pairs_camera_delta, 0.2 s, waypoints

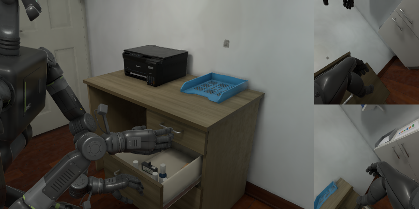R -3 82 860, 43 -14 89, 90 8 -42, 80, tips 15 -1 124, 21 94 126, 4 94 126, -13 94 122, -27 95 107. L -85 361 1038, 65 63 42, -73 67 12, 40, tips 15 -19 124, 22 -74 125, 4 -74 125, -13 -75 122, -28 -77 109. Camera 884, 0 -92 -39

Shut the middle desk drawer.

R: position x=+0 y=+0 z=+0 rotation rx=-0.1 ry=+0.0 rz=+0.0 grip=+1 thumb thumb_x=+0 thumb_y=+0 thumb_z=+0 index index_x=+0 index_y=+0 index_z=+0 middle middle_x=+0 middle_y=+0 middle_z=+0 ring ring_x=+0 ring_y=+0 ring_z=+0 little little_x=+0 little_y=+0 little_z=+0 | L: position x=+4 y=+25 z=+16 rotation rx=+0.0 ry=+0.0 rz=+0.1 grip=+1 thumb thumb_x=+0 thumb_y=+0 thumb_z=+0 index index_x=+0 index_y=-1 index_z=+0 middle middle_x=+0 middle_y=+0 middle_z=-1
